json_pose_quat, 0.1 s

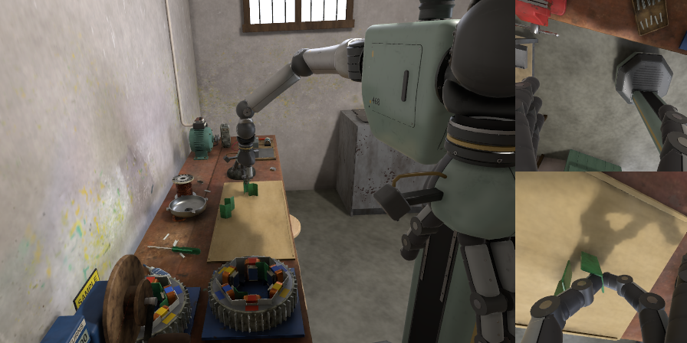R 391 -638 68, 4 -12 -99, 29 -95 13, 0, tips 0 -6 143, 23 92 138, 0 6 146, -23 92 138. L 303 449 400, 0 0 -100, 0 -100 0, 126, tips 0 76 145, 23 -74 147, 0 -74 147, -23 -74 147. Base. Camera 529 684 649, -13 -92 -38, -99 16 -4
{"right": {"position": [0.391, -0.638, 0.068], "rotation": [0.063, 0.987, 0.147, 0.010], "gripper": 0.000, "thumb": [0.000, -0.006, 0.143], "index": [0.023, 0.092, 0.138], "middle": [0.000, 0.006, 0.146], "ring": [-0.023, 0.092, 0.138]}, "left": {"position": [0.303, 0.449, 0.400], "rotation": [0.000, 1.000, 0.000, -0.001], "gripper": 0.126, "thumb": [0.000, 0.076, 0.145], "index": [0.023, -0.074, 0.147], "middle": [0.000, -0.074, 0.147], "ring": [-0.023, -0.074, 0.147]}, "base": [0.000, 0.000, 0.000]}

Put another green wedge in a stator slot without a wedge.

{"right": {"thumb": [0.000, 0.022, 0.123], "index": [0.023, 0.088, 0.140], "middle": [0.000, -0.038, 0.110], "ring": [-0.023, 0.088, 0.140]}}
